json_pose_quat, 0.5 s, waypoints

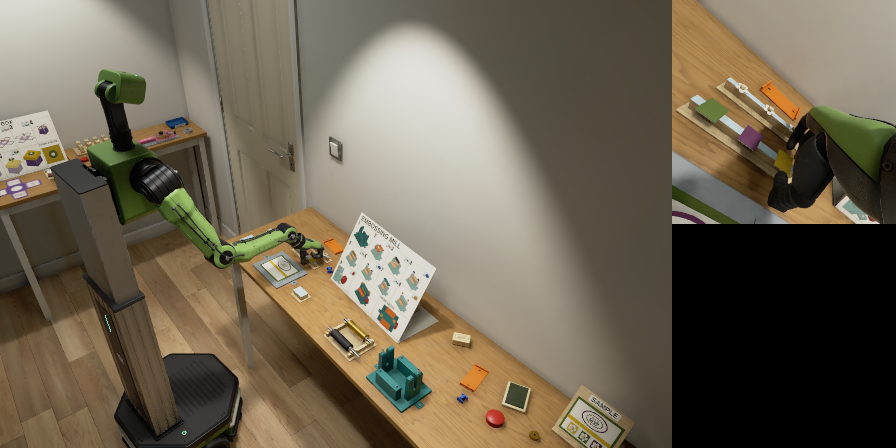R 592 -265 18, 3 -10 -99, 99 -12 4, 21, tips 17 22 106, 17 72 108, 7 44 74, -10 40 66. Base. Camera -531 -1608 1390, 57 60 -56, 72 -69 -2
{"arm": {"position": [0.592, -0.265, 0.018], "rotation": [0.048, 0.748, 0.661, -0.025], "gripper": 0.021, "thumb": [0.017, 0.022, 0.106], "index": [0.017, 0.072, 0.108], "middle": [0.007, 0.044, 0.074], "ring": [-0.010, 0.040, 0.066]}, "base": [0.000, 0.000, 0.000]}

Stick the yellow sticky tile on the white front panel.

{"arm": {"gripper": 0.011, "thumb": [0.017, 0.028, 0.106], "index": [0.018, 0.062, 0.108], "middle": [0.006, 0.044, 0.075]}}
